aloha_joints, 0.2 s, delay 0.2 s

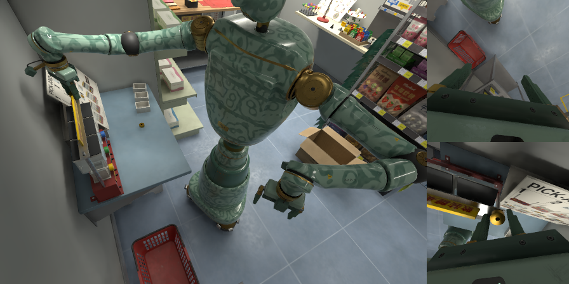R joints 67 49 -37 61 111 -138 -140, 525 -494 1095, 0 1 -100, 19 -98 -1, 38. L joints 40 86 -52 134 107 -98 98, 295 357 1025, 0 -1 -100, -34 94 -1, 110. Torso joints 428. Base. Camera 679 347 1680, -52 -37 -77, -68 73 10
[0.697, 1.494, -0.904, 2.339, 1.863, -1.703, 1.707, 1.00, 1.166, 0.855, -0.649, 1.065, 1.938, -2.402, -2.441, 0.35, 0.428, 0.000, 0.000, 0.000]

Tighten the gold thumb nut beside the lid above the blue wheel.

[0.697, 1.494, -0.904, 2.340, 1.863, -1.703, 1.708, 1.00, 1.152, 0.841, -0.609, 1.062, 1.923, -2.428, -2.726, 0.35, 0.428, 0.000, 0.000, 0.000]
